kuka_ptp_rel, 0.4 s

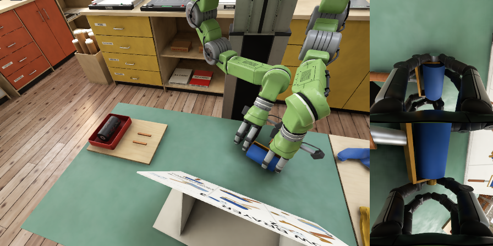R joints -44 -33 64 69 0 -109 104, 450 -45 28, 51 -31 -80, 71 -37 60, 15, tips 18 -15 146, 18 16 146, -18 6 142, -18 -7 143. L joints -17 -10 81 24 141 117 -55, 510 65 34, 0 0 -100, 84 -54 0, 15, tips 19 22 146, 18 -9 146, -18 -40 146, -18 36 146. Torso joints 671. Base. Camera 884 -123 603, -65 -20 -73, -21 97 -8

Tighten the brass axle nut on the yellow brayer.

R: PTP_REL {A1 24.00, A2 19.11, A3 9.24, A4 -31.02, A5 53.38, A6 -23.93, A7 -4.76}
R: GRIP(0.1)
R: SET_thumb({thumb_x 0.1, thumb_y 1.6, thumb_z -0.4})
R: SET_index({index_x 0.0, index_y -2.0, index_z -0.2})
R: SET_middle({middle_x 0.0, middle_y -1.0, middle_z 0.4})
R: SET_ring({ring_x 0.0, ring_y 1.0, ring_z 0.2})
L: PTP_REL {A1 0.02, A2 0.06, A3 -0.02, A4 -0.03, A5 0.00, A6 0.02, A7 -0.03}
L: GRIP(0.3)
